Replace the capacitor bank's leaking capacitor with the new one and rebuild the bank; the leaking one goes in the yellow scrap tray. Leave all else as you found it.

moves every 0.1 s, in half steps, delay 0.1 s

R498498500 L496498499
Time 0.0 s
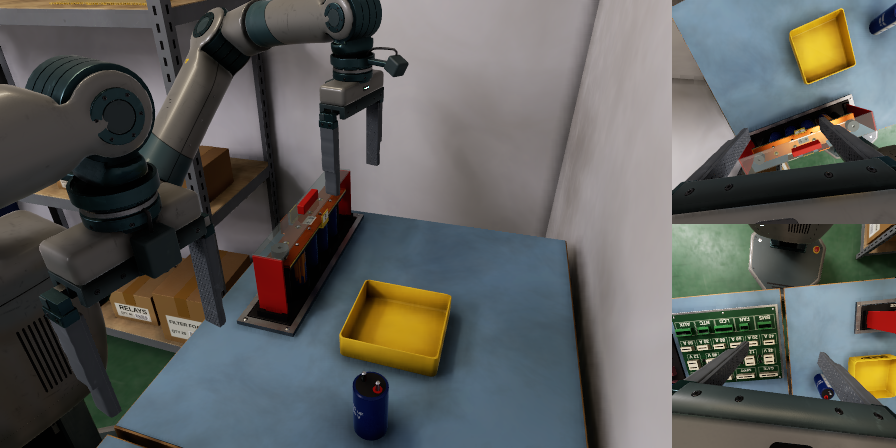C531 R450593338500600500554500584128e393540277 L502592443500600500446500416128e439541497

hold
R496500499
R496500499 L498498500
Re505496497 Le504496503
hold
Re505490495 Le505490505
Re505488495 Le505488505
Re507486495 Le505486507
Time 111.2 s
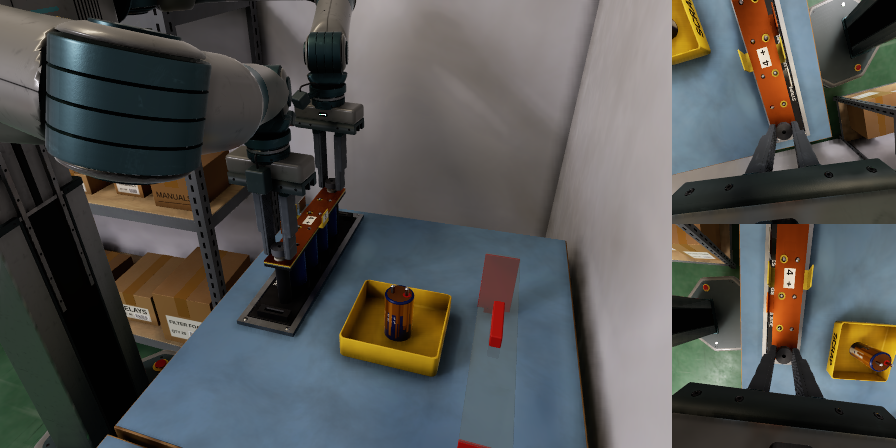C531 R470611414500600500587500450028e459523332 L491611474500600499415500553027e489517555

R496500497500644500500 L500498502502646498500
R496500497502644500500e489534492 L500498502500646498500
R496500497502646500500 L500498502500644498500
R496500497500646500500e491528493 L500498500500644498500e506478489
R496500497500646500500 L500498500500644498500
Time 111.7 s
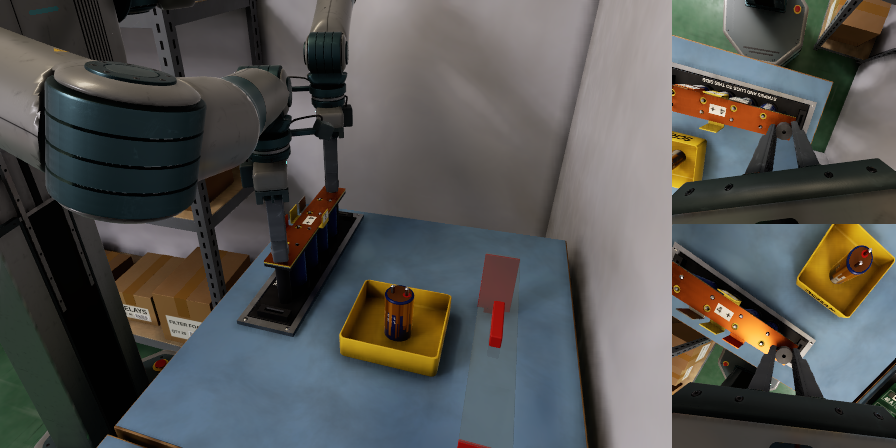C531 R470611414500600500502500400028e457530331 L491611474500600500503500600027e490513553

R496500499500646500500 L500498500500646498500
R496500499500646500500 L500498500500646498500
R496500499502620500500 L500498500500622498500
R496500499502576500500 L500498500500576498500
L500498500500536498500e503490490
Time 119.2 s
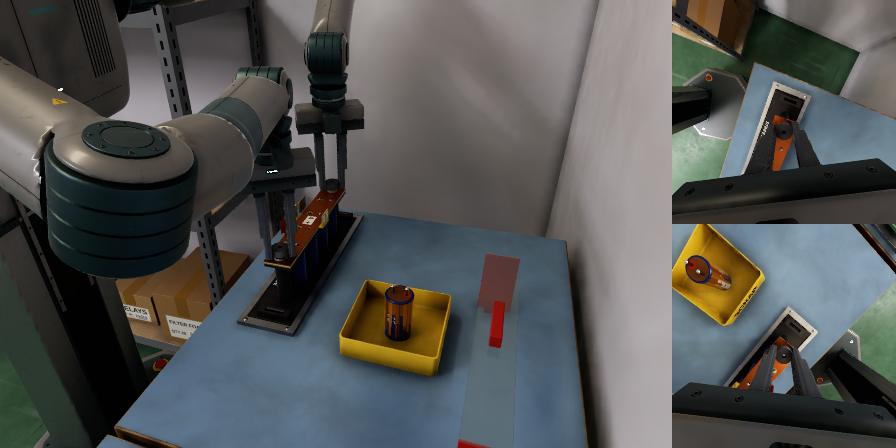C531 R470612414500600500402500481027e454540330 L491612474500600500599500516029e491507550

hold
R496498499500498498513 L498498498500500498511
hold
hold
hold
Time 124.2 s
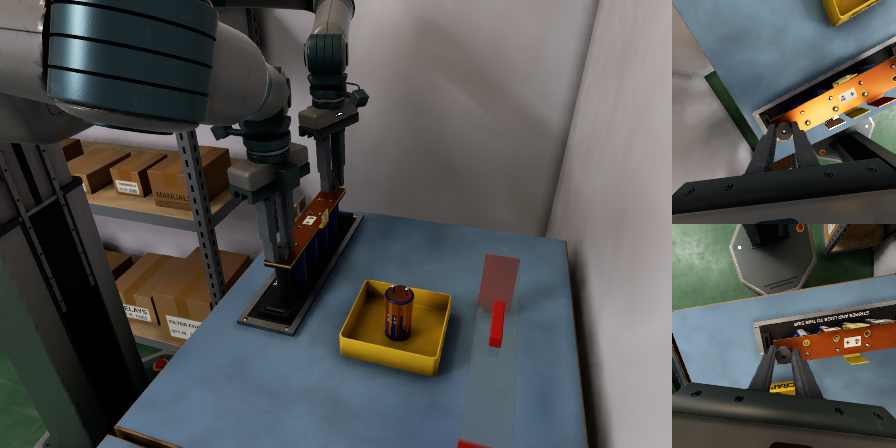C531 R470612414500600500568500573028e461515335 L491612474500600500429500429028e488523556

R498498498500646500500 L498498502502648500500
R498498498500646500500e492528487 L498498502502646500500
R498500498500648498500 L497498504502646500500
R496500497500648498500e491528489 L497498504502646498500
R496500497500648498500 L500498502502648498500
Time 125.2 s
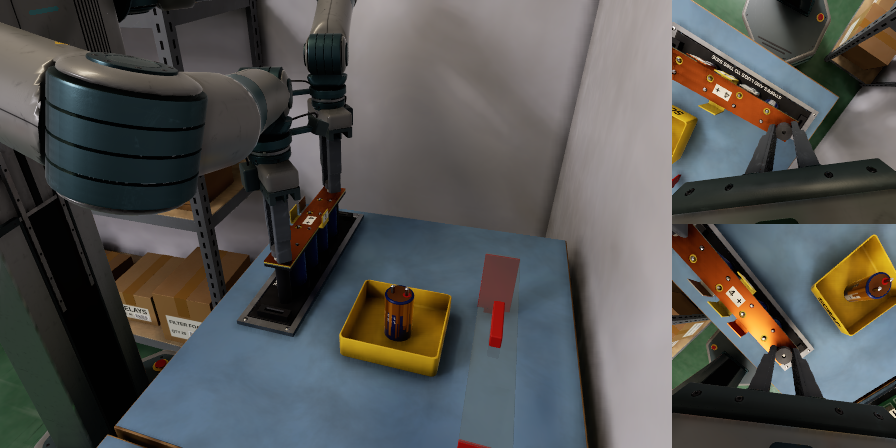C531 R470612414500600500529500404028e457528331 L491612474500600500475500597027e490514553

R496500497500648500500 L500498500500648498500
R496500499500648500500 L500498500500648498500e506476485
R496500499500648500500 L500498500500648498500
R496500499500648500500 L500498500500648498500
R496500499500634500500e490534499 L500498498500634498500
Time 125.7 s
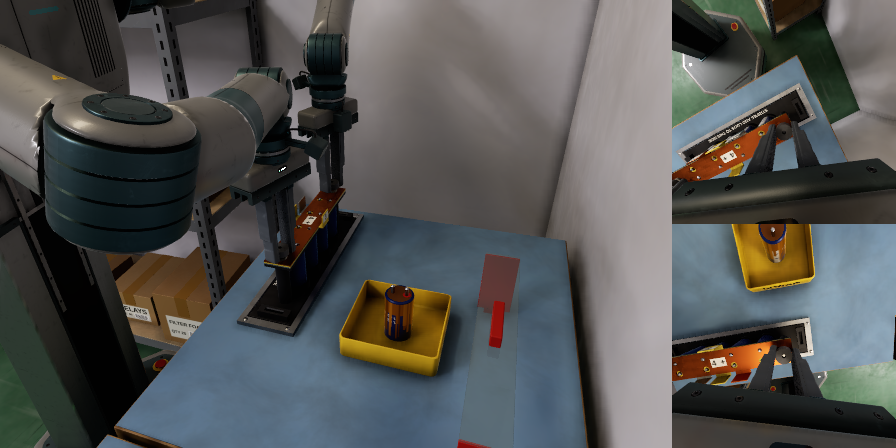C531 R470612414500600500431500428028e455536331 L491612474500600500572500570027e491509552

R496498499500592500500 L500498498500592498500
hold
hold
hold
hold
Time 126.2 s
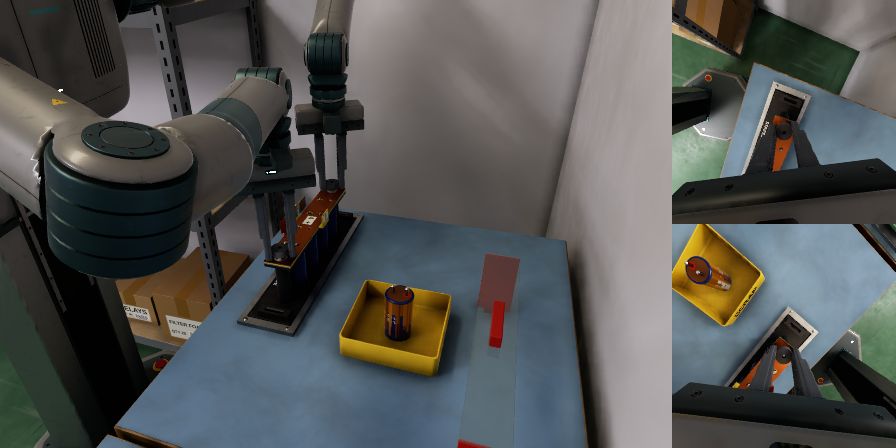C531 R470612414500600500402500480028e454540330 L491612474500600500599500516027e491507550

R496498499500500500512 L498498498500500498512
hold
hold
L498498500500500500500
hold
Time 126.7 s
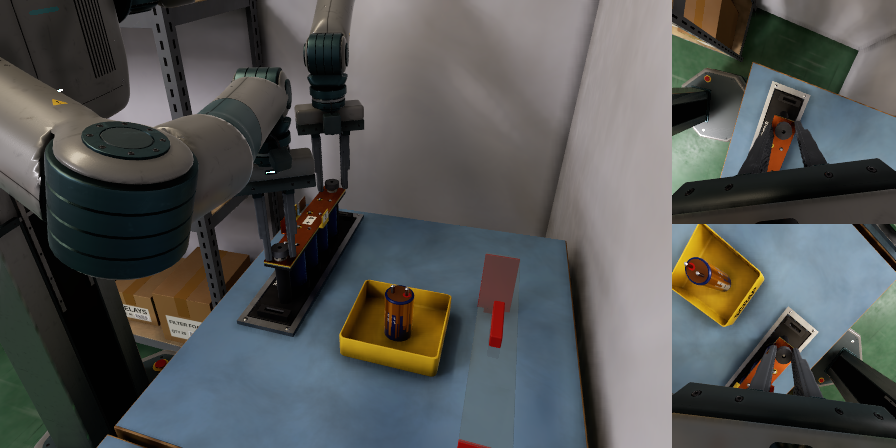C531 R470612414500600500402500481028e454540330 L491612474500600500599500516039e491507550

hold
L498498500500498500500
R500500500500470500500 L498498500500470500500
R500500500500430500500 L498498500500430500500
R498498500500390500500 L498498500500390500500e500512502
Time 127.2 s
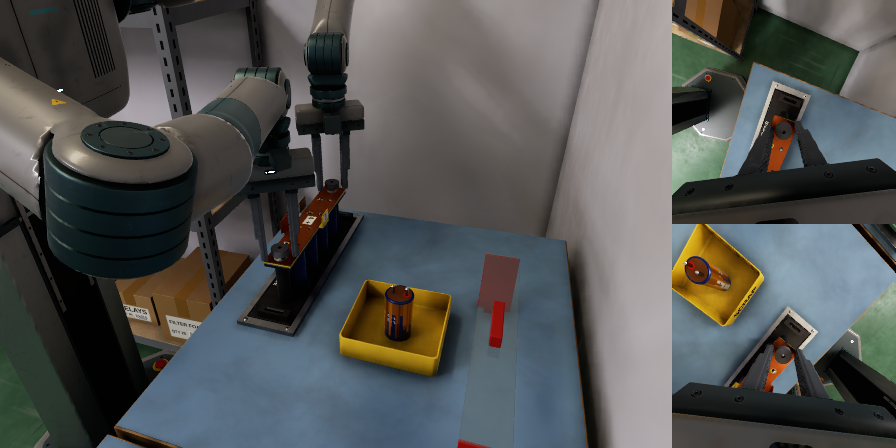C531 R470612414500600500404500473040e454539331 L491612474500600500597500524039e491508551

R498498500500366500500 L498498500500366500500
R498498500500354500500 L496498499500354500500
R498500500500350500500e514462504 L496500499500350500500
R498498498500348500500 L498498500500348500500e497526510
R498498498500348500500 L498498500500348498500
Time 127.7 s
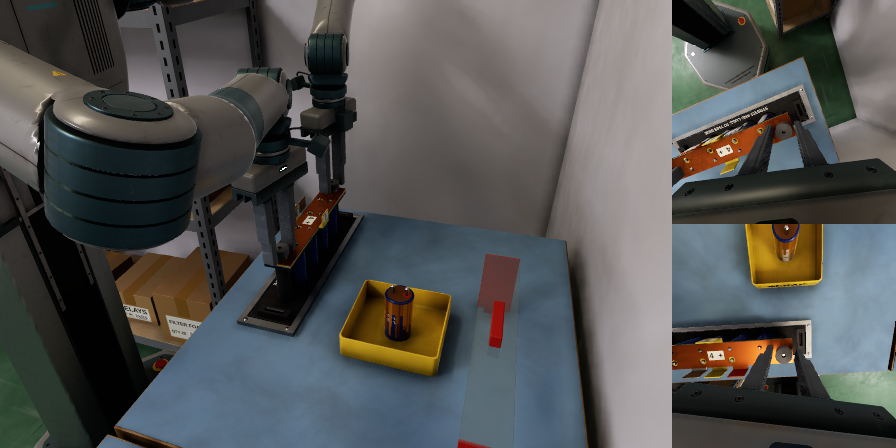C531 R470612414500600500467500405040e456532331 L491612474500600500536500593039e490512553

R498496500500348500500 L498496498500348498500
R496498499500348500500e508466503 L496498499500346500500e499522504
R498498500500346500500 L498498498500346500500
R498498500500346500500 L498498500500346500500
R498498500500346500500e507464505 L498500500500348500500e497524506
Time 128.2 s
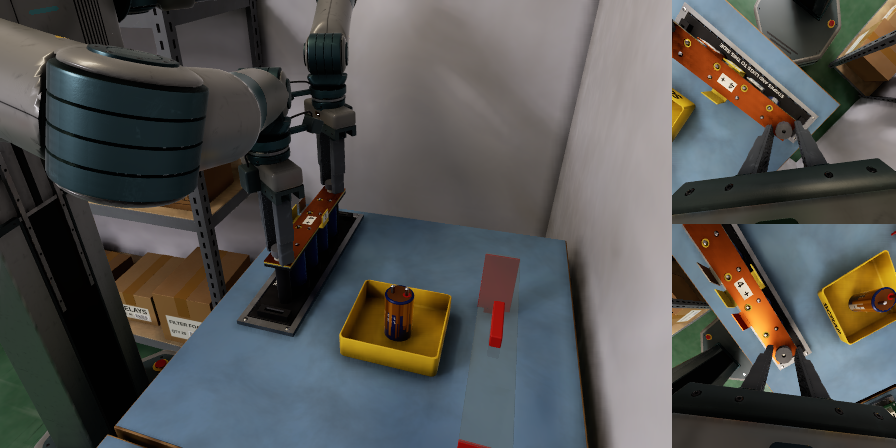C531 R470612414500600500569500428040e458525332 L491612474500600500434500575039e490517554

R498498500500348500500 L498498500500348500500
R496498497500348500500 L498498500500348500500e498518502
R498498500500348500500 L496498499500348500500
R498498498500348500500e507464509 L496498499500348500500
R498498500500348500500 L496498499500346500500
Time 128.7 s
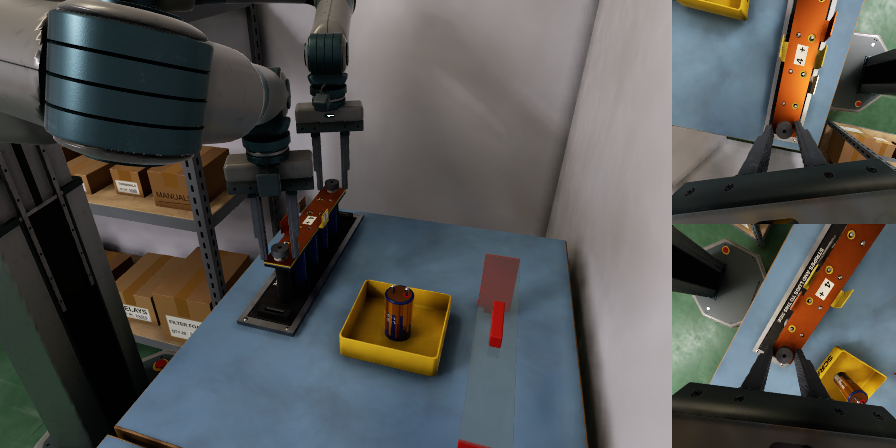C531 R470612414501600500596499528040e460518334 L491612474500600500403500476039e489521556

R498498500500348500500 L498498498500346500500
R496498499500346500500 L498500500500346500500e495526503
R498498500500346500500 L498500500500348500500
R498498498498346500500e507470511 L498498500500348500500
R498498500498348500500 L498498500500348500500e495520503
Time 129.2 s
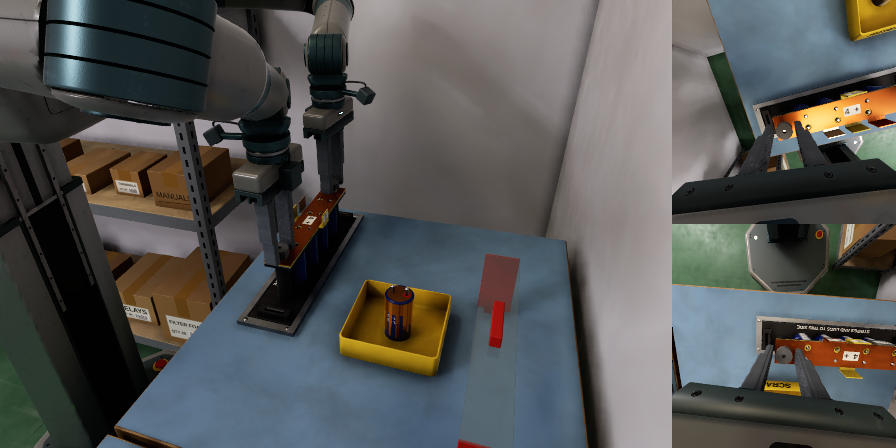C531 R470612414500600501520499598040e461511336 L491612474500600500477500403039e487526557

R498498498498348500500 L498498498500348500500
R498498500500352500500 L498498500500350500500
R498500498500356500500e504476513 L498498500500356500500
R498498500500376500500 L498498498500376500500
R496498499500402500460 L498498500500404498460e498512500
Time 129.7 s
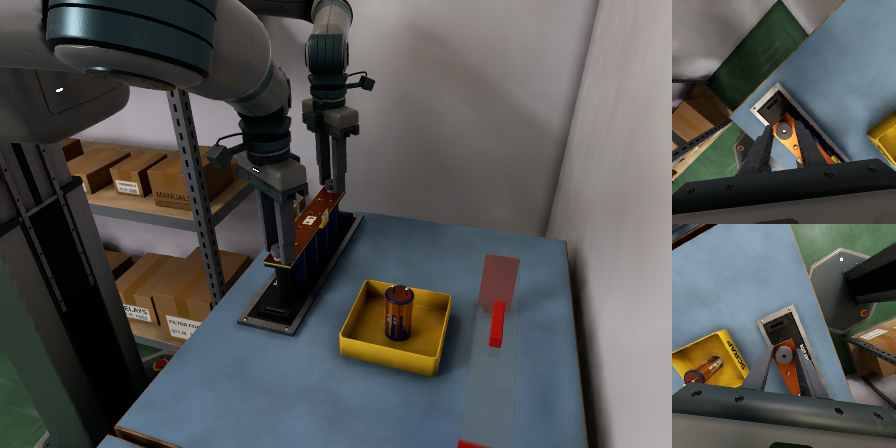C531 R470612414500600500431500572040e462507338 L491612474500600500567500425039e486530558

R496498499500438500500 L496498497500438498500
R498498498500468500500
hold
hold
R498498498500532500500 L498498498500532500500
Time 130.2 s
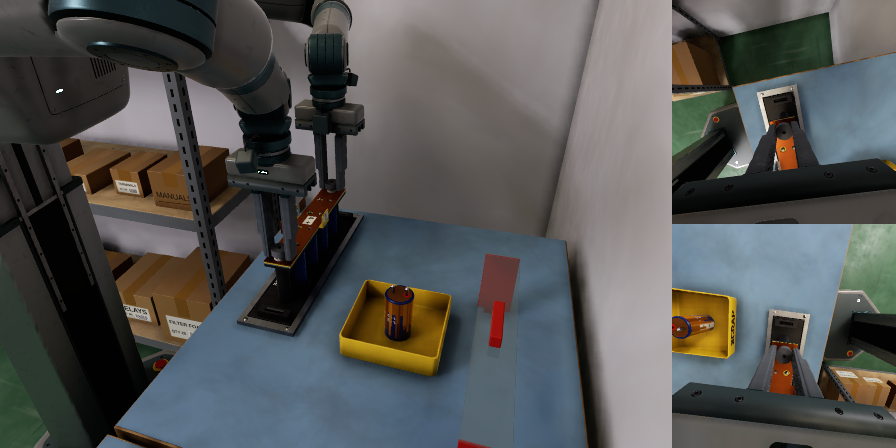C531 R470612414500600500406500534029e462504339 L491612474500600500593500462027e486532558

R498498498500580500500 L498498498500578500500
R498498498500620500500e497520490 L498498498500618500500e507482495
R498498498500638500500 L496498497500638500500
R498498498500644500500 L496498499500644500500
R498498498500646500500 L496498499500648500500e507476495
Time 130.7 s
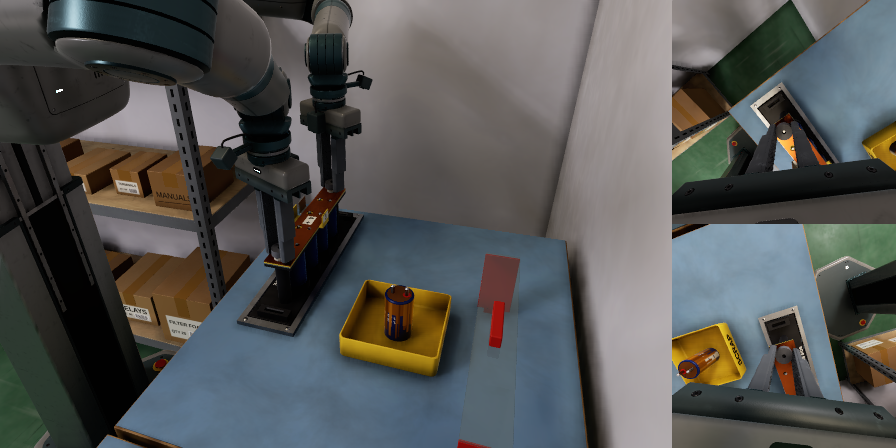C531 R470612414500600500437500578029e462507338 L491612474500600500560500420027e487529557

R498498498500648500500 L496498499500648500500
R498498498500648500500e495528489 L496498499500648500500
R498498498500648500500 L496498499500646500500
R498498498500648500500 L496498501500648500500e507474493
R498498498500648500500e493528489 L496498501500648500500
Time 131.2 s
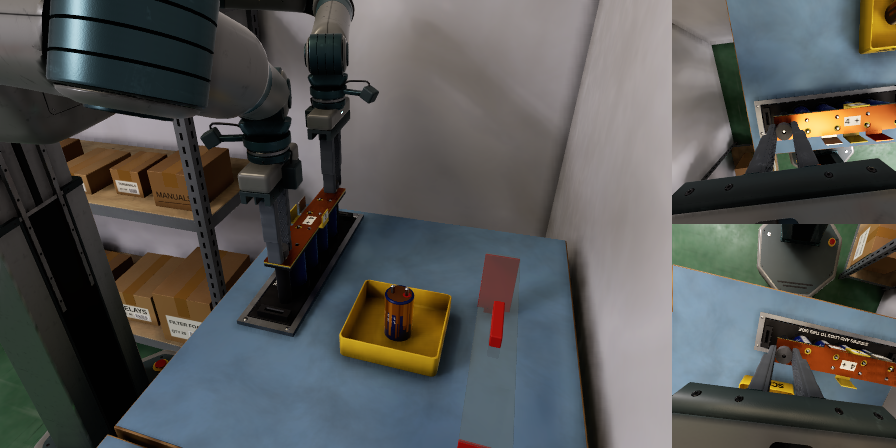C531 R470612414500600500536500593029e461513336 L491612474500600500460500408027e488525556

R498498498500648500500 L496498501500648500500
R498498498500646500500 L496498501500646500500
R496498497500646500500e491534489 L498498502500646500500
R496498497500648500500 L498498502500646500500
R496498497500648500500e491530489 L498498502500648500500
